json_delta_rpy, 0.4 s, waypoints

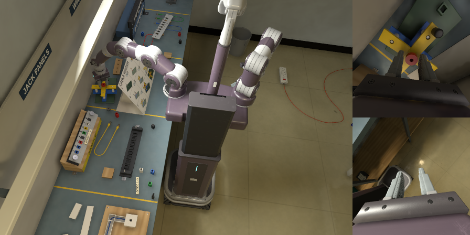R 304 -186 193, 34 37 -87, 73 -68 -1, 36. L 230 673 111, 0 1 -100, 60 -80 -1, 37. Base. Camera -970 136 1553, 57 2 -82, 11 -99 6

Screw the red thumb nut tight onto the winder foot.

{"right": {"position": {"x": 0.1, "y": -0.1, "z": 0.0}}, "left": {"position": {"x": -0.4, "y": 0.1, "z": 0.1}, "rotation": {"roll": -0.1, "pitch": -0.1, "yaw": -0.1}, "grip": 0.12}}
